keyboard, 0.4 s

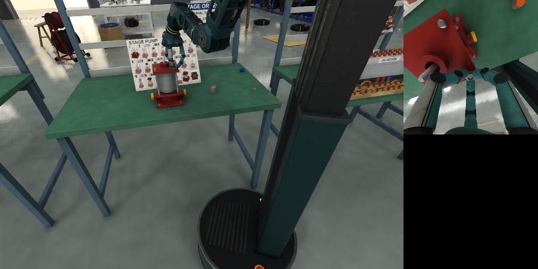R -143 338 997, 1 100 -3, 73 -3 -68, 12, tips 0 -15 152, 11 7 152, -13 7 152. Base. Camera 1328, -2 62 79, 100 3 0

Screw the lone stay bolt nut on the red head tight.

> w1 e2 x12
